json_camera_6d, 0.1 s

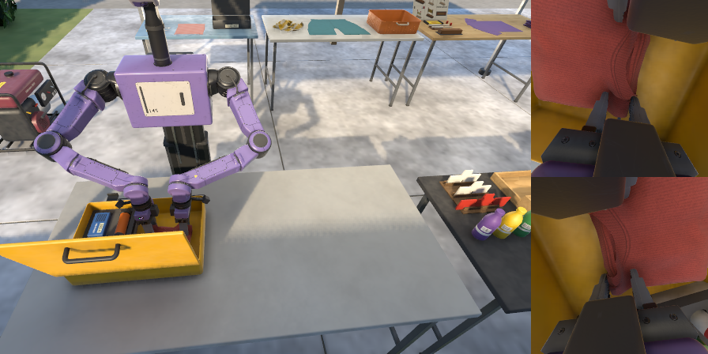R -447 208 1152, 5 82 58, 11 57 -82, 39. L -319 203 1162, -7 82 56, -11 -57 82, 39. Base. Camera 999, 3 -71 -70
{"right": {"position": [-0.447, 0.208, 1.152], "rotation": [0.993, -0.099, 0.060, 0.106, 0.570, -0.815], "gripper": 0.039}, "left": {"position": [-0.319, 0.203, 1.162], "rotation": [-0.992, 0.004, -0.126, -0.106, -0.567, 0.817], "gripper": 0.039}, "base": [0.000, 0.000, 0.000]}

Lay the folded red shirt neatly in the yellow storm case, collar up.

{"right": {"position": [-0.448, 0.205, 1.155], "rotation": [0.993, -0.100, 0.056, 0.105, 0.601, -0.792], "gripper": 0.048}, "left": {"position": [-0.319, 0.200, 1.166], "rotation": [-0.992, 0.004, -0.129, -0.105, -0.603, 0.791], "gripper": 0.047}, "base": [0.000, 0.000, 0.000]}
